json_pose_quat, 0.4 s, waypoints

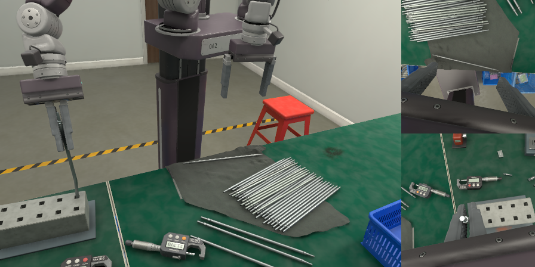R 263 -643 995, 51 -15 -85, -30 -95 -1, 7. L 353 -171 1038, -1 -1 -100, -42 -91 1, 110. Camera 803 -750 1358, -61 57 -55, 65 76 6
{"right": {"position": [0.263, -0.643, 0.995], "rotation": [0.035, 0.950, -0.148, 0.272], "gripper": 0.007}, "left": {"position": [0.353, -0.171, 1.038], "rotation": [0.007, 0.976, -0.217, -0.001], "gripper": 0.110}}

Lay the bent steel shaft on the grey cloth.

{"right": {"position": [0.265, -0.638, 1.066], "rotation": [0.035, 0.950, -0.148, 0.271], "gripper": 0.000}, "left": {"position": [0.361, -0.172, 1.033], "rotation": [0.071, 0.950, -0.302, -0.021], "gripper": 0.099}}
